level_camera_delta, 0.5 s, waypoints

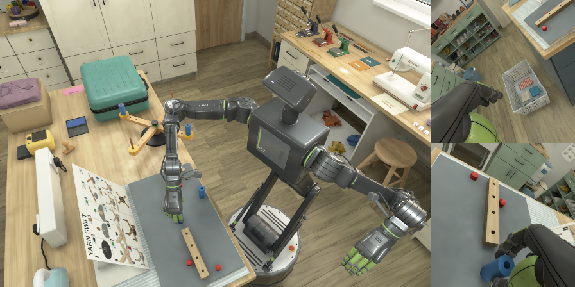R -151 1092 623, 0 100 1, 3 1 -100, 23, tips 15 28 124, 24 66 125, 6 65 125, -10 40 64, -21 39 57. L 471 945 393, 1 100 0, 86 0 52, 96, tips 15 12 123, 21 -106 124, 4 -106 125, -13 -107 122, -28 -104 102. Base. Camera 1150, 0 72 69, 100 0 0

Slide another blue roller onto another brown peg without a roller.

R467453544500513500485t502510497i499492498m500494498r500500494l501500495 L500500500500500500500 B500500500
